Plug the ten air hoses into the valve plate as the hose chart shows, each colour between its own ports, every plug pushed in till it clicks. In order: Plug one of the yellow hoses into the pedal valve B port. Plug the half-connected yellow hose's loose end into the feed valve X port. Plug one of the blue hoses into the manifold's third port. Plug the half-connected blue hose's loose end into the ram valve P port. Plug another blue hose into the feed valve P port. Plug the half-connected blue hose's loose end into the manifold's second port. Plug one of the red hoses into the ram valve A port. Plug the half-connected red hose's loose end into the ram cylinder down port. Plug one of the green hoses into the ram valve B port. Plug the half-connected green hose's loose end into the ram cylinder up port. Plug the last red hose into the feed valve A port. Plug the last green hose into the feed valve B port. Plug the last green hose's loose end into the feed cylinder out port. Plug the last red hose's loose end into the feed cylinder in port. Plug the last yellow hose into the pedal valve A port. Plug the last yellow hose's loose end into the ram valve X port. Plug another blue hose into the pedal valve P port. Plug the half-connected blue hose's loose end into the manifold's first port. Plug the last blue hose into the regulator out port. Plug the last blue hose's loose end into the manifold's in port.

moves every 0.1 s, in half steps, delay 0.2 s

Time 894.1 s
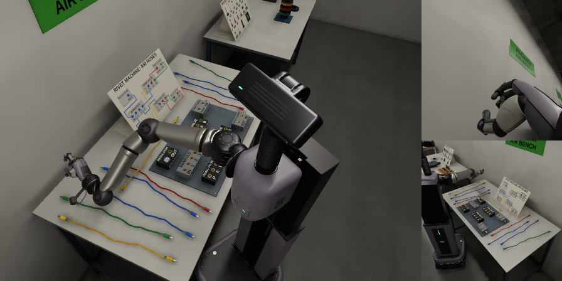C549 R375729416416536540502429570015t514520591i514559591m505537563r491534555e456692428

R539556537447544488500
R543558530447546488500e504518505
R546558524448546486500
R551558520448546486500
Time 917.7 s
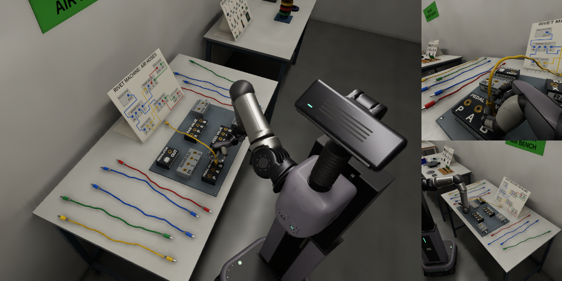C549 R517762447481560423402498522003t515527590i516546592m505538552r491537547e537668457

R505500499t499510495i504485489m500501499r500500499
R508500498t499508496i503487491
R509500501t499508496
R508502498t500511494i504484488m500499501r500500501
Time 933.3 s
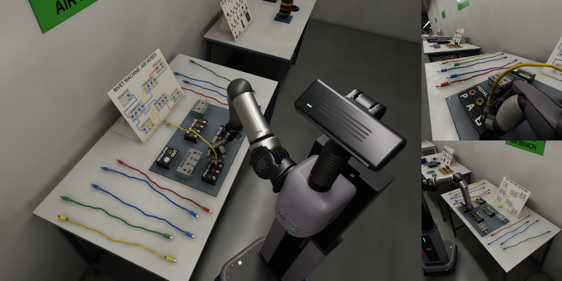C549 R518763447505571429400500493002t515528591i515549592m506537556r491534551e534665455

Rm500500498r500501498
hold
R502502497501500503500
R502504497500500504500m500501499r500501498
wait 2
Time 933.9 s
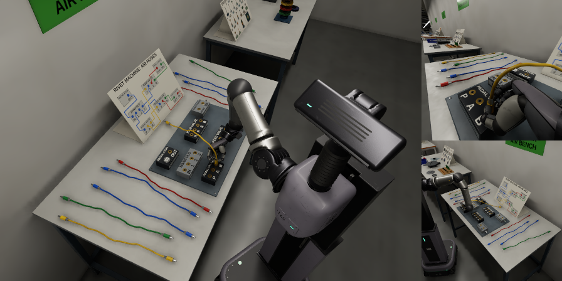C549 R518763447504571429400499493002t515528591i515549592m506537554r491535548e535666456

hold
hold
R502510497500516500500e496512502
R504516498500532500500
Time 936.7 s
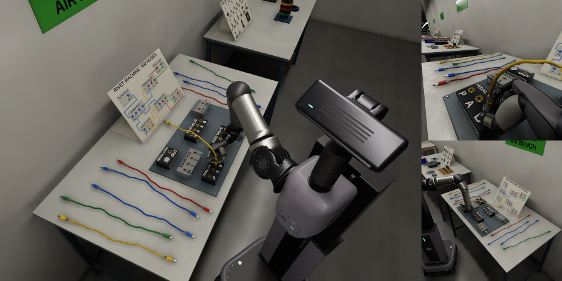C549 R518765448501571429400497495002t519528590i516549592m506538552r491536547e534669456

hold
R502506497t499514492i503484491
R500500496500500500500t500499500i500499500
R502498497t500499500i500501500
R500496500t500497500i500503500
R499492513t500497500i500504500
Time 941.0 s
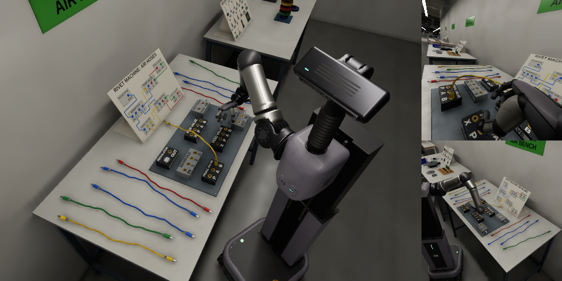C549 R528742488494576435403480486016t514520591i514559592m506537563r491534555e544654484

hold
hold
R496498495507496492500
R490498497514490485500
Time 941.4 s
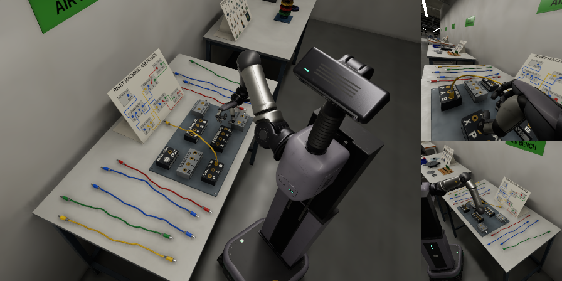C549 R528742489494575434403480486016t514520591i514559592m506537563r491534555e544654484

R473498498524478486500
R453498501535468492500
R432496505542462504500
R417496507545462510500e479474472
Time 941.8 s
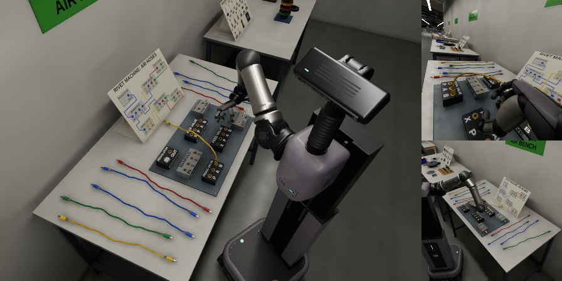C549 R526743489504581441403488477016t514520591i514559592m506537563r491534555e541650481

R406496515545464519500e481482477
R400496521542468522500
R397498526542472527500
R397498530541476529500
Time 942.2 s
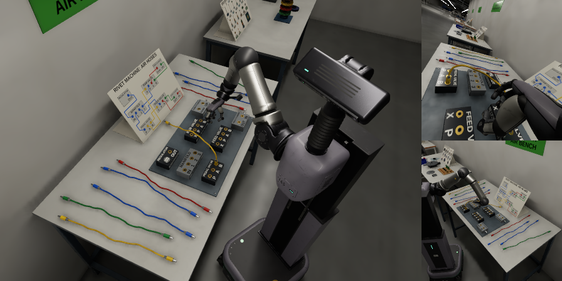C549 R512743492509593465411491454016t514520591i514559592m506537563r491534555e538647477

R397500535541480529500e491510504
R396504539540484530500e487518506
R394510543542486531500e484526512
R395514545542488531500e486534515
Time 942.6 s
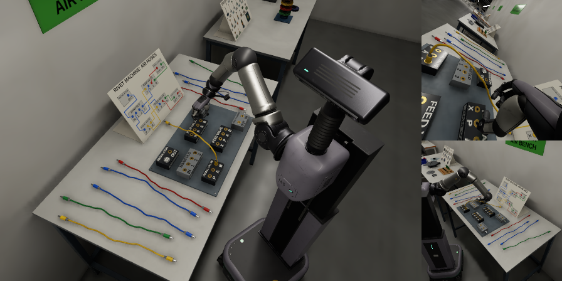C549 R495743499497599488420491440016t514520591i514559592m506537563r491534555e537648477

R396520548541490529500e484542519
R397526549542492527500e481552521
R399532550541492524500e475560520
R405538549538494522500
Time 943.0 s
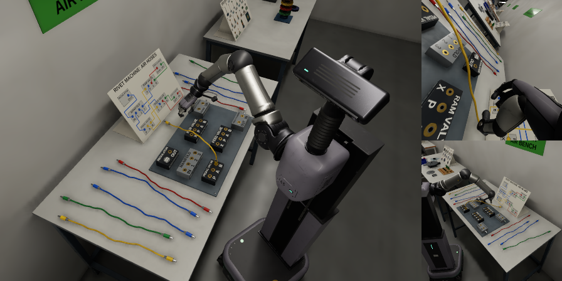C549 R477746507481598510427493433016t514520591i514559592m506537563r491534555e534654480

R415546543530498515500
R430552538522502510500
R450556526
R469552517
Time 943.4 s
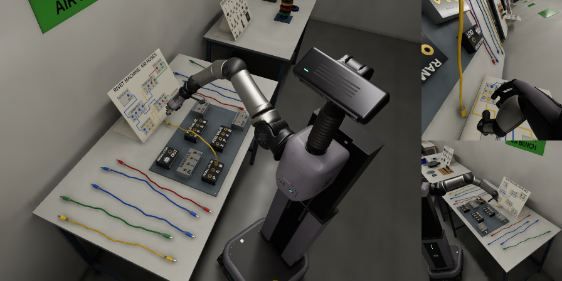C549 R461752516470591529429499429016t514520591i514559592m506537563r491534555e529666483

R485536505
R495518501
hold
hold
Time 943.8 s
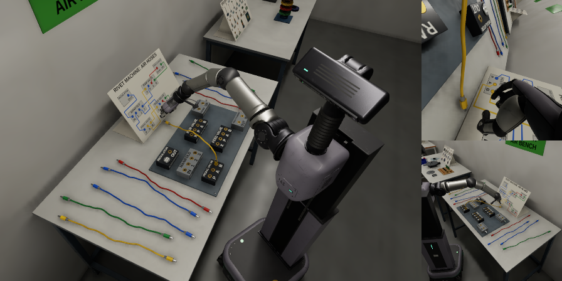C549 R455760519469589532429500430016t514520591i514559592m506537563r491534555e526675483

hold
hold
hold
R502498497
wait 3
R501518498
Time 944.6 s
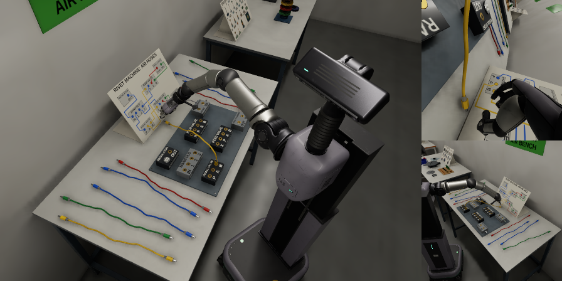C549 R455761519468589532429500430016t514520591i514559592m506537563r491534555e526675483

R501540498500498500500
R501556498
R500558500
R501552498
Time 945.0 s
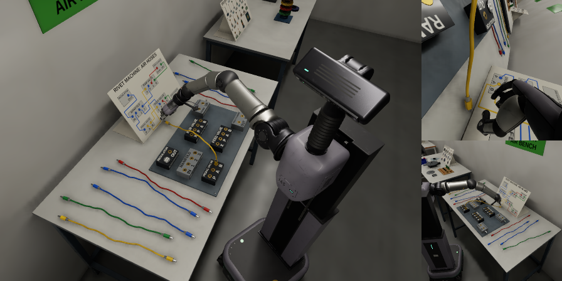C549 R455766519468589532429500429016t514520591i514559592m506537563r491534555e525679483

R501544498
R502534497
R501526498
hold
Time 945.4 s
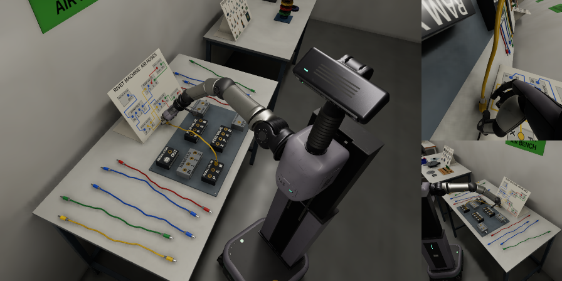C549 R455774520468589532429500429016t514520591i514559592m506537563r491534555e524687483

hold
R501500498
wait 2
Rt501505500i500495500
R499500497
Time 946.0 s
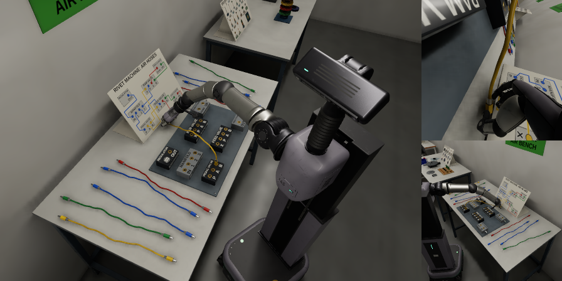C549 R455776520468589532429500429016t514520591i514559592m506537563r491534555e524689483

Ri500495500
Ri501495500
Rt500501500i501495500
Rt500502500i501495500
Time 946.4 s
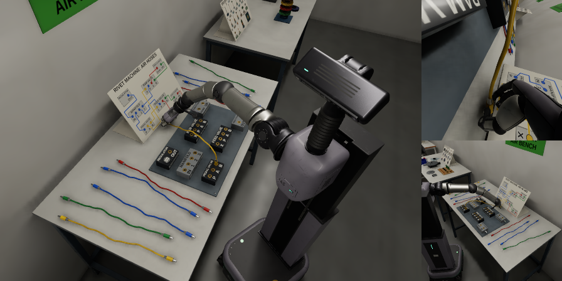C549 R455776520468589532429500429007t515525591i515552592m506537563r491534555e523689483

Rt500503500i501495500
Rt500503500i500497500
Rt501509495i502491494m500500499r500500499
Rt502519488i504482486m500500497r500500498
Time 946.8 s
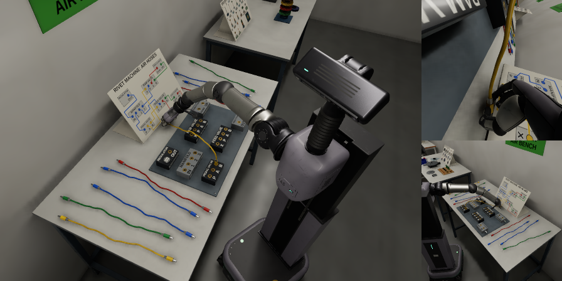C549 R455776520468589532429500429004t515526591i516549593m506537563r491534555e523689483

Rt503525482i505477479r500500497
Rm500500497
Rt505526481i506475478m500500497r500500498
Rr500500498
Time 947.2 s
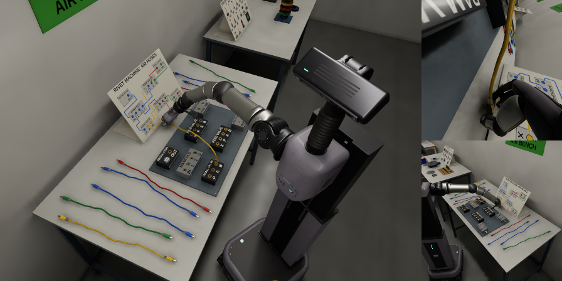C549 R455776520468589532429500429002t514528590i516549592m506537559r491534552e523689483

R501486498m500500497r500500498
R501466498
R508440498496500502500m500500497r500501498
R521418496489502503500e513428505
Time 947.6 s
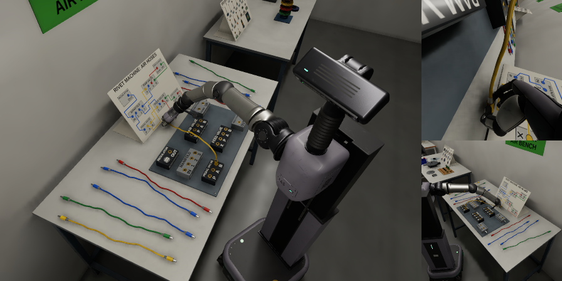C549 R455775520468589532429500429002t515528591i515549593m506537556r491534550e524688483

R539412493475506504500
R557418489461510503500i507474477m500501498r500501498
R568432486453516501500
R577446487449520500500
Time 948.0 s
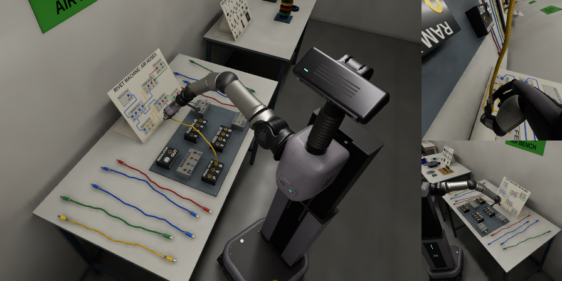C549 R461760518467592520427488433002t515528591i515549592m506537553r491535548e527675484

R581456484448522498500
R583462481448524498500
R584468479449526496500e521470500
R583472477449528496500
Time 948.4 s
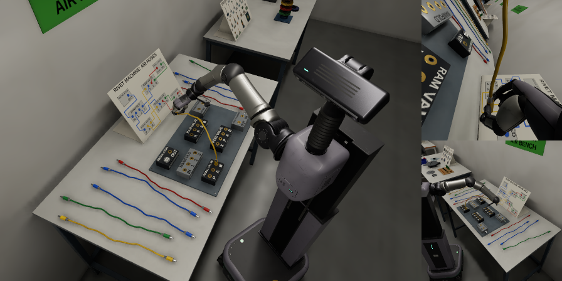C549 R473754516469595499420473447002t516528591i515549592m506538552r491536547e532668485

R584478475450530494500
R583482472452532495500
R583486469453534493500
R583488465455534494500e522480501
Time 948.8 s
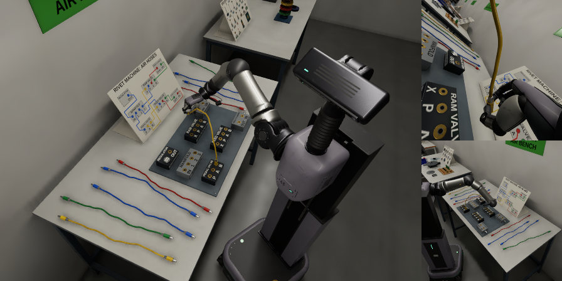C549 R487750511469592477412463471002t516528591i515549592m506538552r491536547e536663485

R579490463455536494500e520484502
R577494459454536496500e520488502
R574498457454538496500e520492505
R571500453455540497500e520494505
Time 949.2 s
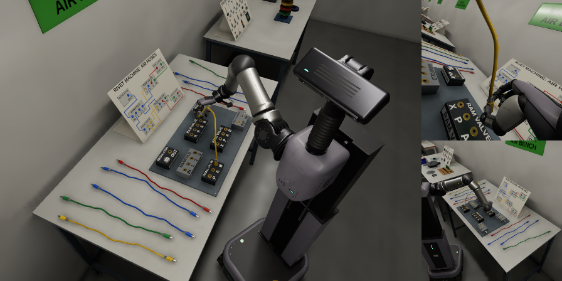C549 R500748505465585460408462500002t516528591i515549592m506538552r491536547e540659485

R569500450456542495500
R565500448456542495500
R560502445456542495500
R554502443457544498500e519500507
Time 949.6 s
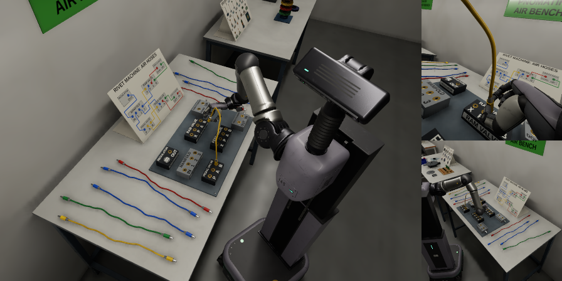C549 R512748497456574449411468531002t516528591i515549592m506538552r491536547e544658486

R549504443458546496500e513504505
R543506442459548495500
R536510447460546493500
R527512453464542491500
